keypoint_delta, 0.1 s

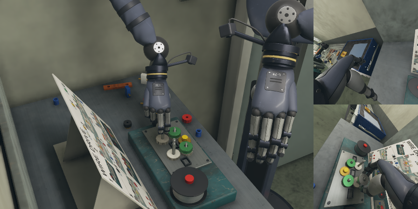R 20 744 845, -1 100 0, 5 0 -100, 32, tips 15 24 125, 24 71 126, 6 70 125, -10 43 56, -22 42 51. L 194 501 539, 0 100 0, 26 0 97, 96, tips 15 12 123, 21 -106 124, 4 -106 125, -13 -107 122, -28 -104 102. Camera 1739, 0 62 78, 100 0 0

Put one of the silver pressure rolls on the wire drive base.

R500519500500501485499501514t502517496i499490498m500493498r500500500l501499501 L500500500
